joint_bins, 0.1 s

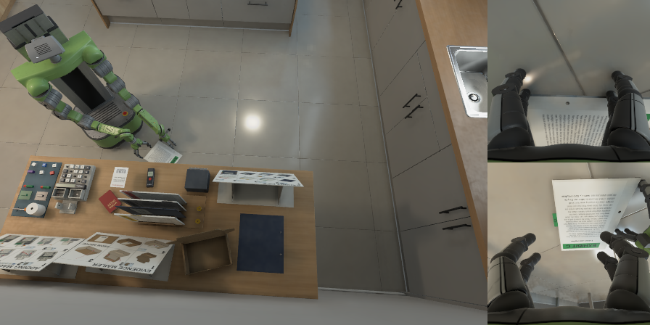R joints -33 -10 48 52 19 -84 -48, 506 52 170, 32 11 -94, -27 96 2, 99, tips 18 -59 147, 18 56 147, -18 57 147, -18 -57 147. L joints 9 15 0 54 24 -83 -149, 476 259 13, 0 0 -100, 96 28 0, 126, tips 18 74 147, 18 -74 147, -18 -74 147, -18 74 147. Torso joints 130. Base. Camera 1731 84 2199, -27 24 -93, 66 75 0

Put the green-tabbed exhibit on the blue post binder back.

130 130 123 126 128 135 123 170 128 129 128 128 125 128 128 125 128 128 131 128 128 128 128 128 128 128 128 255 128 128 128 128 128 128 128 128 128 128 128 128 128 128 128 128
